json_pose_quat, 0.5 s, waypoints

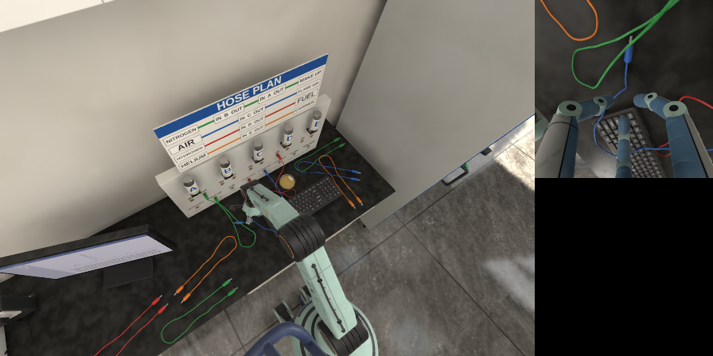R 518 11 103, -4 5 -100, 60 -80 -6, 34, tips 0 -25 146, 22 12 147, -21 13 146. Base. Camera 168 169 1216, 39 -26 -89, -54 -84 1
{"arm": {"position": [0.518, 0.011, 0.103], "rotation": [0.029, -0.949, -0.315, 0.011], "gripper": 0.034, "thumb": [0.000, -0.025, 0.146], "index": [0.022, 0.012, 0.147], "middle": [-0.021, 0.013, 0.146]}, "base": [0.000, 0.000, 0.000]}

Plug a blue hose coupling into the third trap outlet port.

{"arm": {"position": [0.528, 0.016, 0.097], "rotation": [0.017, -0.878, -0.478, 0.013], "index": [0.021, 0.013, 0.147], "middle": [-0.021, 0.013, 0.147]}}
